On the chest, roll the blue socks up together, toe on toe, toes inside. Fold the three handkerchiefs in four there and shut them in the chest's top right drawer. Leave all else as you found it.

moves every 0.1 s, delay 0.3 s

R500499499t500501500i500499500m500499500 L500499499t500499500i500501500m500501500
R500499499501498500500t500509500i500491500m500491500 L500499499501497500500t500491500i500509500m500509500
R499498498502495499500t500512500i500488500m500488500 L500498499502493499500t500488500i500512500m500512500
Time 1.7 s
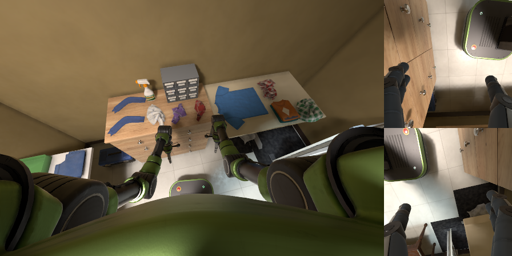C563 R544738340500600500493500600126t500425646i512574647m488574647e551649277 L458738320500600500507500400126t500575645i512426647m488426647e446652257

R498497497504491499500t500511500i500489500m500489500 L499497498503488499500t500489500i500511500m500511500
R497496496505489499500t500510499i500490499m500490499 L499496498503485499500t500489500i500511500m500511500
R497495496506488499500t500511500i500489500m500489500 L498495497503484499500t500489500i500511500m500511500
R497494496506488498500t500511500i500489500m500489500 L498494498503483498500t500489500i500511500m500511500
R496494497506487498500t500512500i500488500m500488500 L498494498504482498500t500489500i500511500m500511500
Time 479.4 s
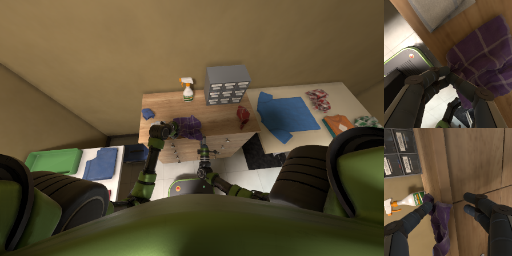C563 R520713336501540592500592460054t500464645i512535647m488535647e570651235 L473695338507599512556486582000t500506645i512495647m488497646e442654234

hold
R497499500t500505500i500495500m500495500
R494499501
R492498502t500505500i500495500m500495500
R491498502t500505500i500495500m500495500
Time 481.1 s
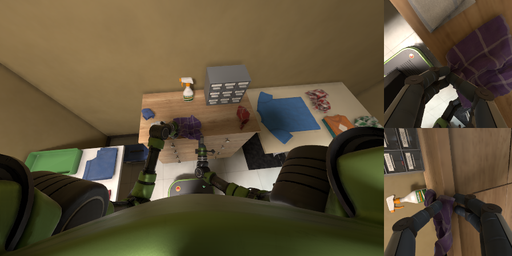C563 R517712337501538593500593462017t500483645i512517647m488517647e568652238 L473695338507599512556486582000t500506645i512495647m488497646e442654234

Rt500505500i500494500m500494500
R500499498t500505500i500494500m500494500
Rt500505500i500494500m500494500
Rt500505500i500494500m500494500
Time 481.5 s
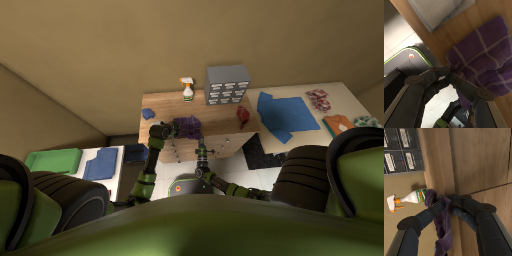C563 R517711337501538593500593462007t500488645i512511647m488512647e569652238 L473695338507599512556486582000t500506645i512495647m488497646e442654234

Rt500505500i500494500m500494500
Rt500506500m500494499
Rt500507497i500493497m500494497
Rt500516492i500486493m500486493
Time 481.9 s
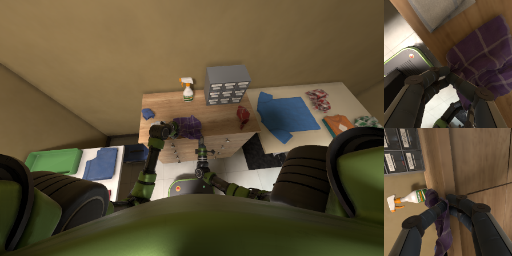C563 R517711337501538593500593462000t500493646i512505648m488505648e569652237 L473695338507599512556486582000t500506645i512495647m488497646e442654234

Rt500523486i500480489m500481490
Rt500524486i500479489m500480490
hold
hold
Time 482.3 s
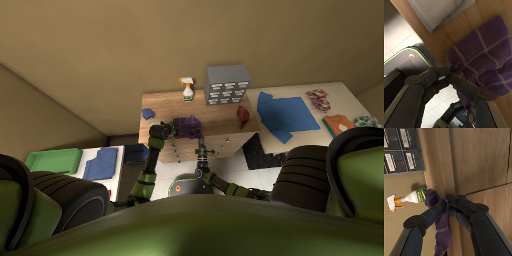C563 R517711337501538593500593462000t500495646i512504648m488503647e569652238 L473695338507599512556486582000t500506645i512495647m488497646e442654234

R501490500499500500500 L498494499501499499500
R501480502498500500500 L497488500503499498500
R502471503497500500500 L496482501504499497500
R502467504496500500500 L496479502505499497500
R502466504496500500500 L495477503505499497500t500480489
R501465505496500500500 L495477503505498497500
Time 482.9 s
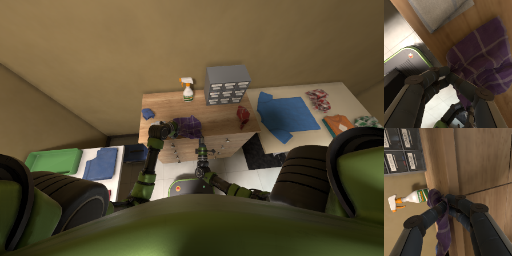C563 R517708337501539592500592461000t500495646i512503648m488503647e570651236 L473694338508599513555484582000t500506645i512495647m488497646e442653233

R501465506496500500500t500517491i500484493m500485493 L495477504505498496500
R501464508496500500500t500512494i500489495m500490495 L495476505505498496500
R501464509495500500500 L495475506506499496500
R500462510494500500500t500512495 L494473507506499496500
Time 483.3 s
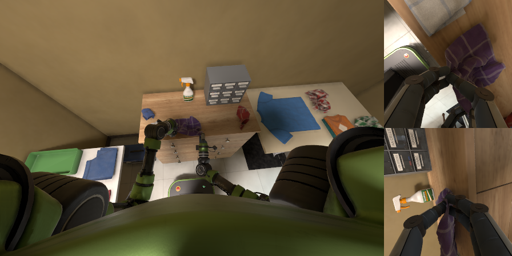C563 R517698339501544590500590456000t500495646i512503648m488503647e575650232 L472687340511598519554478582000t500506645i512495647m488497646e442653232

R500460512493500500500 L495472508507500496500
R499458514493500500500 L495469510507500496500
R499456517493500500500 L495467512507500496500
R498455519493501500500 L495465514507500496500
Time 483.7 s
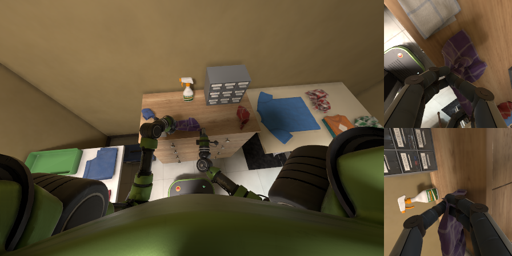C563 R518687342501549587500587451000t500495646i512503648m488503647e576649228 L470679342516596525551471581000t500505645i512495647m488497646e442653231

R498454521492501501500t500512494 L495464516507500496500
R498453523492501501500 L495464518507500496500
R497453525492500500500 L495464520507500495500
R497455526492500500500 L495465521507500495500
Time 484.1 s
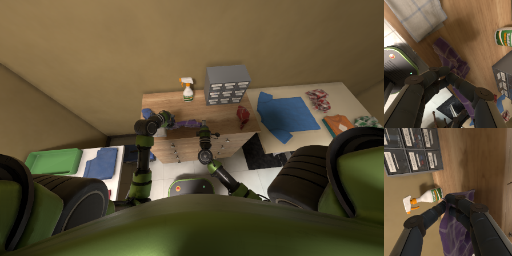C563 R518675346501555583499583445000t500495646i512503648m488503647e574649227 L469670346519593531550463579000t500505645i512495647m488497646e443654234

R497458528492501500500 L495467522507500495500
R497462528492501500500 L495469522508500496500
R497467529491501500500 L496473524508500495500
R497472529491500500500 L496478524508500495500
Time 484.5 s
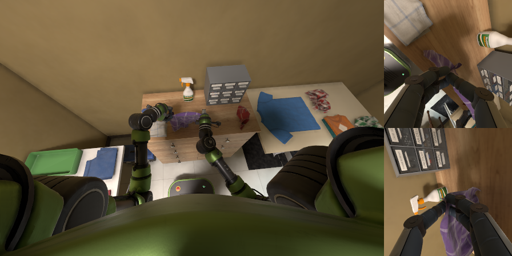C563 R517659355502564577498577436000t500495646i512503648m488503647e567651231 L467657353525589539548454575000t500505645i512495647m488497646e443654240

R497480530491500500500 L496484525507500496500
R497488530490500500500 L496491526
R497502533489501500500 L496503530500499500500
R497513535488500500500 L497514534496499503500
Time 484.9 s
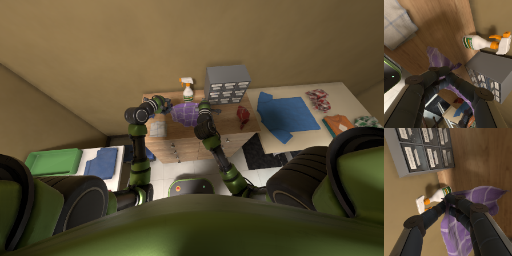C563 R516650364502571571497571429000t500495646i512503648m488503647e558654242 L466649361529584546545446571000t500505645i512495647m488497647e443654246

R497525534487500500500 L497526533493498504500
R498532529487500500500t500513494i500488495m500489495 L498533528492498505500
R499536517489500501500t500515492i500487494m500487494 L499537516491498506500
R501537504491500501500t500517491i500485493m500486493 L501537504492499506500
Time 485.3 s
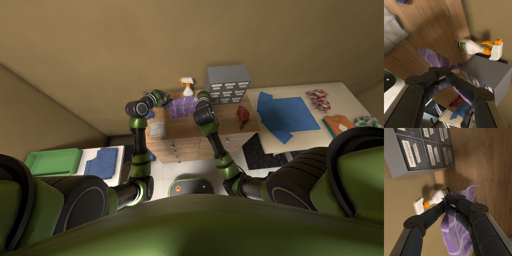C563 R515651375502579562497562421000t500494646i512503648m488503647e550654256 L465650371529584546545446571000t500505644i512495647m488497647e443653254

R502538492493499501500t500519489i500483491m500484492 L502538492492499505500
R502539484494499500500t500514493i500488494m500489495 L502539485492499505500
R502540480494499500500t500512494i500489495m500490495 L503539480492499505500
R502538478495499500500 L503538478493499505500
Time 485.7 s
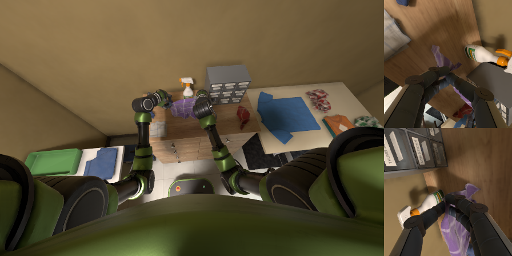C563 R515662380502586551497551414000t500495646i512503648m488503647e547653262 L465662375523590538547456577000t500505645i512495647m488497647e444652260

R503535477496499500500 L503534478494499504500
R503531476497499500500 L503531477494499503500
R503528475 L503527475495499503500
R503525473 L503525473
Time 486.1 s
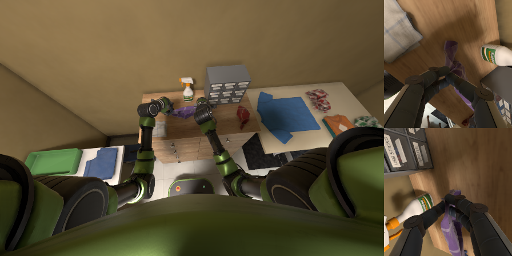C563 R515675374501589546498546411000t500494646i512503648m488503647e549653258 L465674370518594531548465580000t500505645i512495647m488497646e444653257

R503522472501499500500 L503522472497500502500
R504520470 L503521471
R503519469 L503519469498500501500
R504518468501500500500 L504517468498499501500
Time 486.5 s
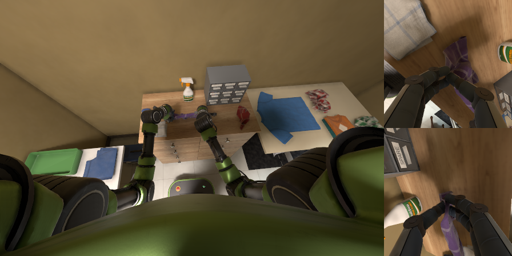C563 R516684367501590544498544410000t500494646i512503648m488503647e553654251 L466684362515595526548470583000t500505645i512495647m488497646e444653250

R504516467501500500500 L504515467498499501500
R504514466 L504514467498499501500
R504512466501499500500 L503512467498499501500
R503510468 L503510468498500501500
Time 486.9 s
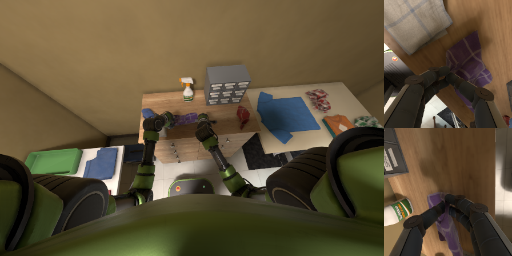C563 R517689359501589545499545411000t500494646i512503648m488503647e558654242 L467689354513596524548472583000t500505645i512495647m488497646e444654241

R503507476501499500500 L502506476
L501503486
hold
hold
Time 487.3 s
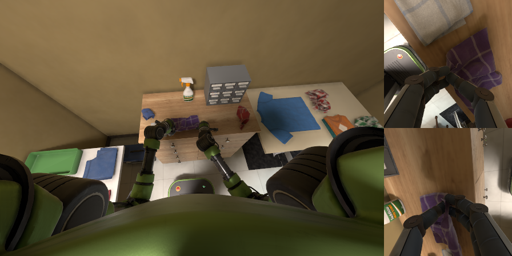C563 R518694347500589546499546411000t500494646i512503648m488503647e563652234 L468694343512597522548475584000t500505645i512495647m488497646e442653232

hold
hold
hold
R501501492502500500500 L500501492501500500500
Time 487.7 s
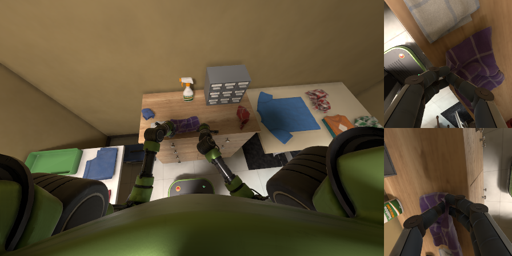C563 R518694345500588547500547412000t500494646i512503648m488503647e565651232 L468694341512597521548476584000t500505645i512495647m488497646e442653229

R502504484503500500500 L501503484502500499500
R503506476504500500500 L501505476
R504507472505500500500 L502506472503500498500
R504507470506500500500 L502507470503500498500
R504508469506500500500 L502507469504500498500
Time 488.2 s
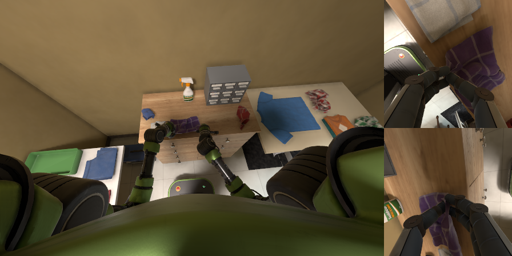C563 R518695344500588548500548412000t500494646i512503648m488503647e567651230 L468695340512597522548475584000t500505645i512495647m488497646e442653227

R504508468507500500500t500514493i500488494m500488495 L501507468504499498500
R504508467508500500500t500516492i500486493m500487494 L501507468504500498500
R504508468509500500500t500518490i500484492m500485492 L501507468504500498500
R504507469510500500500t500520489i500483491m500483492 L502507469504500498500
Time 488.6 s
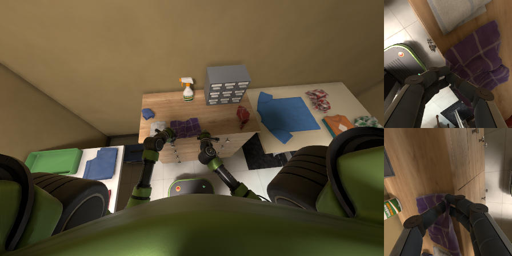C563 R519697335500585553500553415000t500495646i512503648m488503647e574648225 L469697331514596525547471583000t500505645i512495647m488497646e440651217

R503506472510500500500t500522487i500481490m500482490 L501507471504500498500
R503505475509500500500t500523487m500481490 L501505475504500498500
R502504483 L500504483503500498500
hold
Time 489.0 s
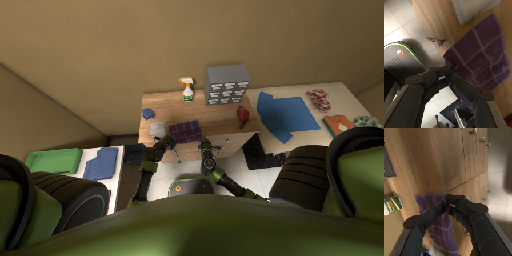C563 R520700326500580560500560420000t500495646i512503648m488503647e584645224 L469699321516594529547467582000t500505645i512495647m488497646e437647206

L500501496
R501501499
hold
hold
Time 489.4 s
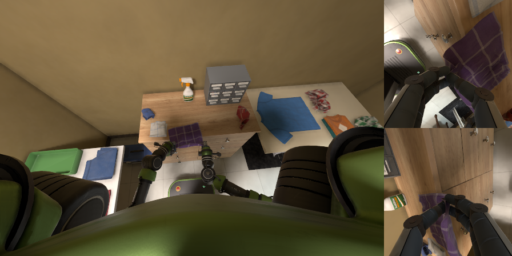C563 R520701319500575566500566425000t500495646i512503648m488503647e591643228 L470700315518593533546463581000t500505645i512495647m488497646e435643199

R502491504501501500500 L501493506501500500500
R502481508502501500500 L502485511502501499500
R503472512 L503478516503501499500
R502469514502502500500 L503475518503501498500
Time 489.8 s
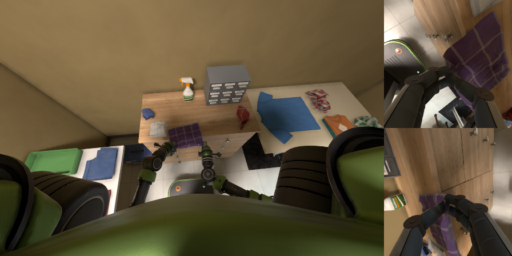C563 R521701319500575567500567425000t500495646i512503648m488503647e591643228 L470700315518593533546462581000t500505645i512495647m488497646e435643199

R502467516502502500500 L503474520503501498500
R502467517503502500500 L502473520503501498500
R502466518503501500500t500517491i500485493m500485493 L502472521504501498500
R501465518503501500500t500512495i500490496m500490496 L502471520504502498500
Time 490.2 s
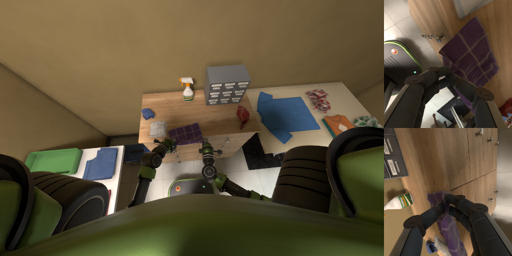C563 R521693323501573568499568427000t500495646i512503648m488503647e590643226 L471694319520591535546459579000t500505645i512495647m488497646e435644201

R501465519503501500500i500489495 L501470520504502498500
R501464519503502500500 L501469520504501497500
R501463520503501500500 L500467520505501497500
R500460520503501500500i500489495 L500464519506500496500
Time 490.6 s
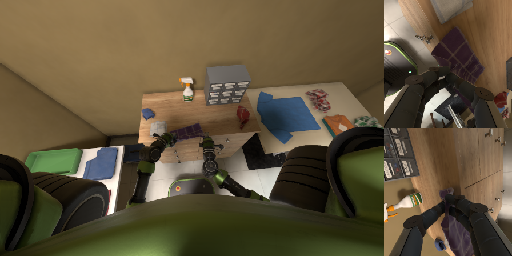C563 R522682328502571570498570429000t500495646i512503648m488503648e587643223 L472686326523590538546455577000t500505645i512495647m488497646e437646205

R499457521503500500500 L498461519507500496500
R498456521504500500500 L497459519507500496500
R498456522 L497458519507500496500
R497458524503500499500 L497459520507500496500
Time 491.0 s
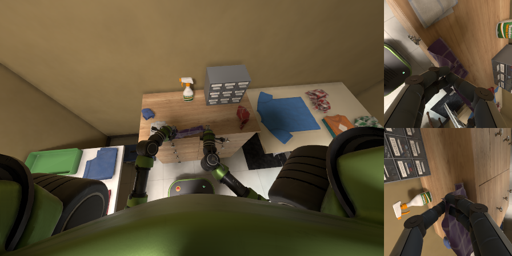C563 R522670335503569572497572431000t500495646i512503648m488503648e583645222 L472675332526586543545450574000t500505645i512495647m488497647e440648210

R497461525503500499500 L496463521507500496500
R496466527503500500500 L496467523507500496500
R496473530502500500500 L495474526506500496500
R496480533500500500500 L496480530
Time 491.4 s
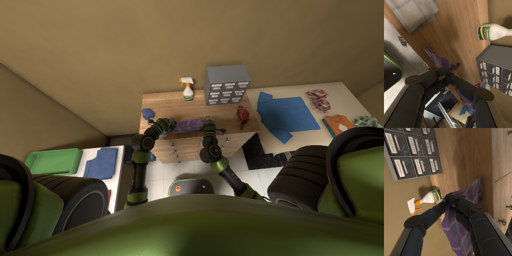C563 R521657342503567574497574433000t500495646i512503648m488503648e576648224 L471662339530582549543442570000t500505644i512495647m488496647e441650215

R497485538498500500500 L495486535
R496488542496500500500 L495489540
R496489546495500500500 L495491545500500500500
R495491549494500500500t500514493i500487494m500488494 L495492549499500501500
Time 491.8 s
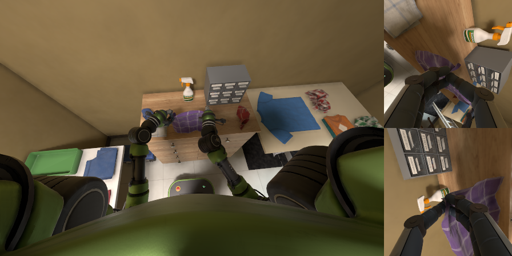C563 R520649352503566575497575434000t500495646i512503648m488503648e568651231 L470654347533578554540437566000t500505644i512495647m488496647e443652224

R495492551494500501500t500516492i500486493m500486493 L495493551
R495494552494500501500t500518490i500484492m500485492 L495494552499500501500
R496496552493500501500t500520489i500483491m500483491 L495496552498500502500
R496498553492500500500t500522487i500481490m500482490 L495499553497500502500
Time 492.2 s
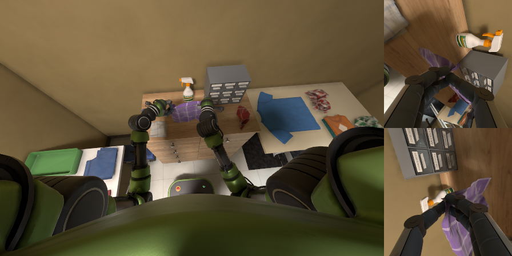C563 R519646366503570571497571430000t500495646i512503648m488503648e557654243 L469651362533578554540437566000t500505644i512495647m488496647e444654239

R495502556492500500500m500481490 L494502555496500503500
R495505557491500500500 L494506556495500503500
R496510550491500501500 L495510549494500504500
R497514538491500501500 L497514538494500504500
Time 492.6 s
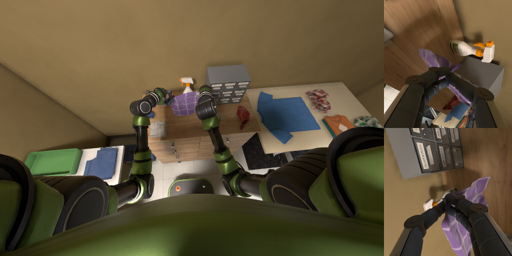C563 R518645380503575566497566425000t500495646i512503648m488503648e548653260 L468651376532579552542439568000t500505644i512495647m488496647e443653257

R499523521491500501500 L499523522493500505500
R500531506491500500500 L500531507492499506500
R501541494491500500500 L501540497491499506500
R502547488491500500500 L501545492490500506500
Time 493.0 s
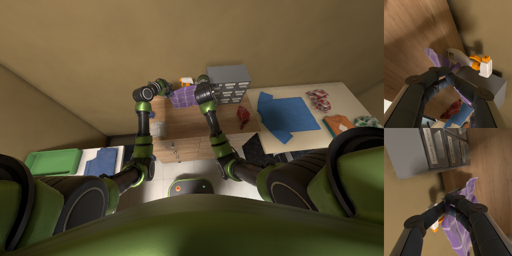C563 R516649398502582557497557418000t500495646i512503648m488503648e543649276 L466654393528584546544446572000t500505644i512495647m488496647e443648272

R502548483493500501500 L502545489491500506500
R502545481495500501500t500521488i500482491m500483491 L502542486492500505500
R503542476t500522487i500481490m500481490 L503538482493500505500
R503539471498500500500t500520489i500483491m500483491 L503535478494500504500
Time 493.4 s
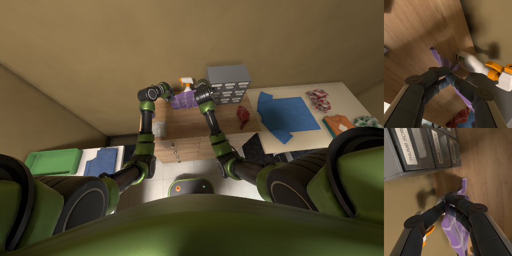C563 R516662397502587549497549413000t500495646i512503648m488503648e543649278 L466667394523590537547456577000t500505645i512495647m488497647e444647276

R504536466498500500500t500514493i500488494m500488494 L503532474494500504500
R504534464t500512494i500490495m500490495 L503530471494500504500
R504531464 L503527470494500503500
R504529464 L504525470495500503500
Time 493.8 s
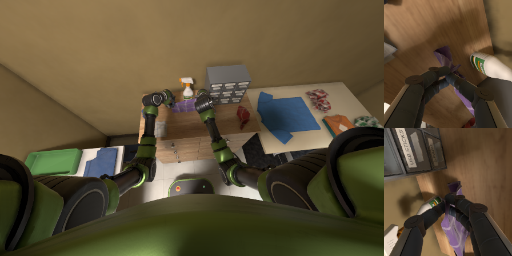C563 R517675389501589545496545411000t500495646i512503648m488503648e545651270 L467680388518594530549465580000t500505645i512495647m488497647e445648272

R504528464 L504523469
R504527463 L504522468498500502500
R504525462501500500500 L503521466498500501500
R504523462 L503519465498500501500
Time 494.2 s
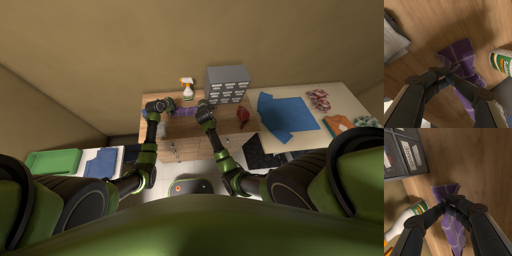C563 R518685379501590545496545411000t500495646i512503648m488503647e549653260 L468688379515596524550472582000t500505645i512495647m488497646e445650266

R504521461502500500500 L503516465498500501500
R504518462 L504513465
R504514462502500500500 L504510465
R504510462503500500500 L503507464
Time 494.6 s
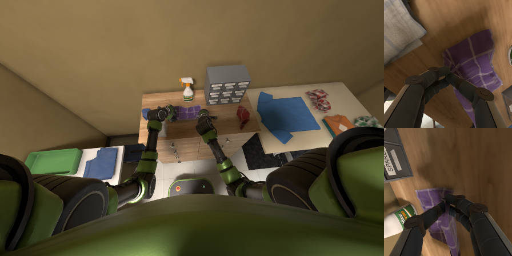C563 R519694367502589545496545411000t500495646i512503648m488503647e553654249 L469695369513597522550474582000t500505645i512495647m488497646e445652257

R504507462504500500500 L503505464500500500500
R504505462505500500500 L503504464
R504504462505500500500 L503503464501500499500
R504504462505500500500 L503502464502500499500
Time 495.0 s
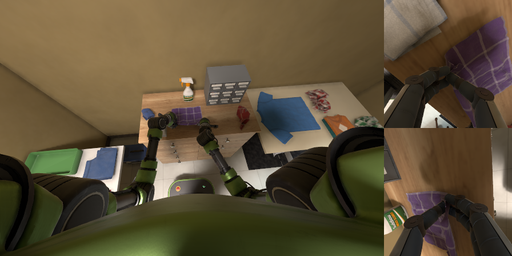C563 R520698356502588547496547412000t500495646i512503648m488503647e559653239 L470699358513597521550475583000t500505645i512495647m488497646e444654247

R504503463505500500500t500513494i500489495m500489495 L503501464
R504502465505500500500t500515493i500487494m500487494 L503501466
R503500475t500517491i500485493m500486493 L502500475501500499500
Rt500519490i500484492m500484492
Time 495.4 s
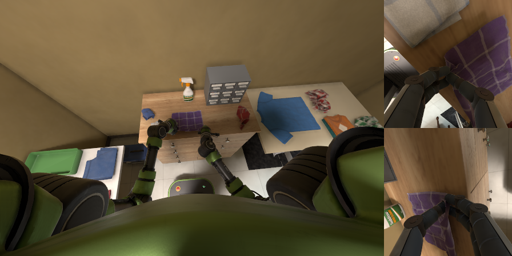C563 R521700344502585552496552415000t500495646i512503648m488503647e566651230 L471700347513596523550474582000t500505645i512495647m488497646e443654236

R500500495501500500500t500521488i500482490m500482491
R500500498t500515492i500486493m500487493
Rt500512494i500489495m500490495
hold
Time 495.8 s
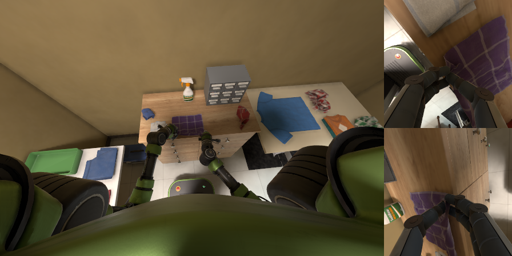C563 R521700337502583555496555417000t500495646i512503648m488503648e573649226 L471700340514596524550472582000t500505645i512495647m488497646e441653227

R501498500 L500499499
R500493504498500500500 L500494501499500501500
R499486509495500500500 L500489503
R498480514492500500500 L500485506498499502500
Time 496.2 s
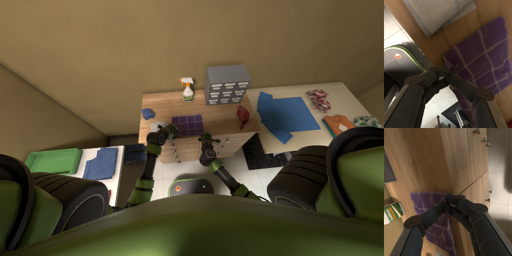C563 R522700337502583556496556417000t500495646i512503648m488503647e573648225 L471700340514596524550472582000t500505645i512495647m488497646e441653227

R497478518490500500500 L499484507497499502500
R497478520489500500500 L499484509497499502500
R497479522489500500500 L499484510496499502500
R498480524488500501500 L499486512496499502500
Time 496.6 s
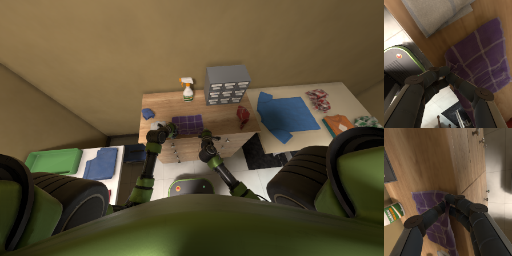C563 R521696340502586551496551414000t500495646i512503648m488503647e571649226 L471697341513597523550474583000t500505645i512495647m488497646e441653228

R498482526486500501500 L499488513495499503500
R497483529483500501500 L499490516494499504500
R497485532481499500500 L499491519492499505500
R496486534480499501500 L499492521491499505500
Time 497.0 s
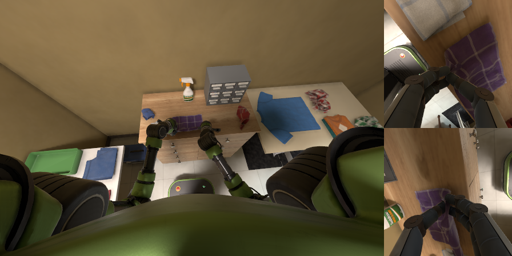C563 R521690346502592540496540408000t500495646i512503648m488503647e564652233 L471692344511598519550478584000t500505645i512495647m488497646e442654234

R497488535479499501500t500514493i500488494m500488494 L498493523491499505500
R497492534479500501500t500512494i500490495m500490495 L499496523491499505500
R498496533479500501500 L498498523491499505500
R498505530480500500500 L499504523491499505500
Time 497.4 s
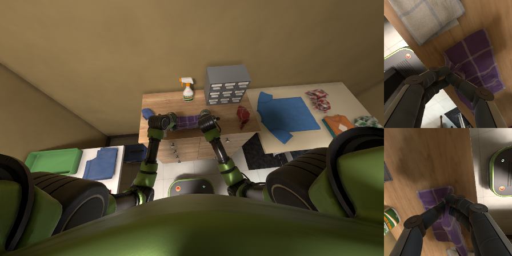C563 R520686356500598520496520402000t500495646i512503648m488503647e554654248 L471690350506599511549488586000t500505645i512495647m488497646e444654244

R498513528482500500500t500514493i500488494m500488494 L498509522492499505500
R498521525483500500500t500516492i500486494m500487494 L498515521492499505500
R499525523484500501500t500518491i500485493m500485493 L498517520493499504500
R499525521485500501500t500520489i500483492m500483492 L499519518494499503500
